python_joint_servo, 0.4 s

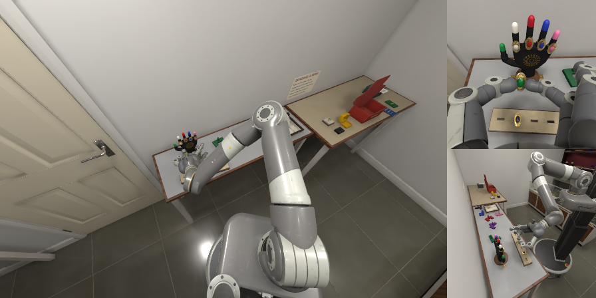R joints -9 73 54 125 50 -94 66, 460 476 185, 74 47 -49, 54 -84 1, 12, tips 0 -19 158, 30 99 175, 0 16 160, -30 106 172. Torso joints 913. Camera 11 171 952, 57 12 -82, 20 -98 0
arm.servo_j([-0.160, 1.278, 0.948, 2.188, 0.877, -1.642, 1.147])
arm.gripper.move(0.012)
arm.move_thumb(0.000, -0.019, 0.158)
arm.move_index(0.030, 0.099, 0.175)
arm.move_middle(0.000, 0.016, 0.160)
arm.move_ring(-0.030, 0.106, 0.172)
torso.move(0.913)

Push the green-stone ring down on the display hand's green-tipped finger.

arm.servo_j([-0.262, 1.405, 0.870, 2.088, 0.742, -1.981, 1.341])
arm.gripper.move(0.000)
arm.move_thumb(0.000, -0.008, 0.151)
arm.move_middle(0.000, -0.003, 0.150)
arm.move_ring(-0.030, 0.107, 0.171)
